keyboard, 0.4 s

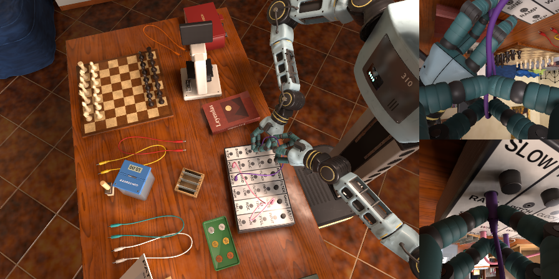R 156 1027 463, -46 77 -44, 63 -6 -77, 4, tips 18 -7 129, 19 13 130, -19 5 130, -19 -4 130. L 204 921 432, -60 50 63, -72 0 -69, 0, tips 19 4 110, 19 -6 110, -19 -7 129, -19 6 129. Base. Camera 1874, -2 90 44, 100 2 0

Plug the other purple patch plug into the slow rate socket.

R> d1 r4 w1 z18 thumb 0 -38 16 index 0 50 27 middle 0 51 32 ring 0 -51 32
